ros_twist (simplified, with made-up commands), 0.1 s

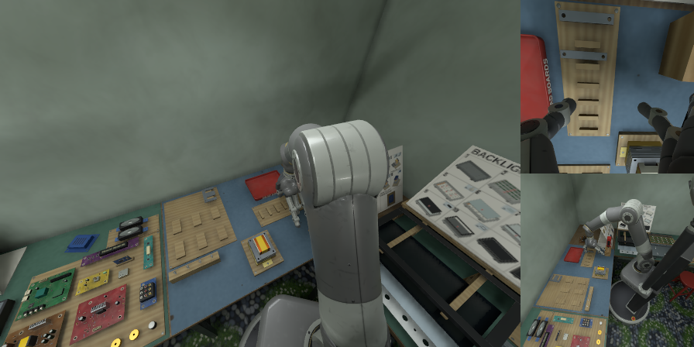R 537 148 83, -3 -3 -100, -80 -60 4, 103, tips 0 -64 176, 30 125 157, 0 62 179, -30 125 157. Base. Camera 22 173 734, 72 14 -68, 20 -98 0

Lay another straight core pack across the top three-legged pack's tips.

twist: {linear: {x: 0.211, y: -0.137, z: -0.054}, angular: {x: 0.04, y: -0.02, z: 0.01}}
gripper: {position: 0.103}
thumb: {thumb_x: 0.000, thumb_y: 0.000, thumb_z: 0.000}
index: {index_x: 0.000, index_y: 0.000, index_z: 0.000}
middle: {middle_x: 0.000, middle_y: 0.000, middle_z: 0.000}
ring: {ring_x: 0.000, ring_y: 0.000, ring_z: 0.000}
cmd_vel: {linear: {x: 0.000, y: 0.000}, angular: {z: 0.00}}
